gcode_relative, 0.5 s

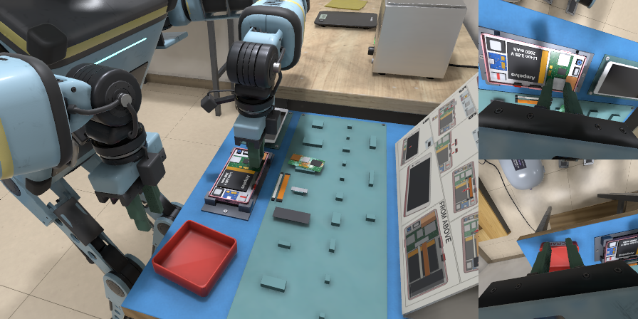R 376 -209 69, 9 2 -100, -15 99 0, 29. L 450 39 34, -2 11 -99, -14 98 11, 21. Base. Camera 689 -484 468, -37 70 -61, 89 45 -4

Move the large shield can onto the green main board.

T1 G91 G1 X0.0 Y0.0 Z0.0 A0.0 B0.0 C0.0 S29.5
T2 G91 G1 X0.1 Y-0.5 Z-3.5 A1.6 B0.4 C0.1 S36.3
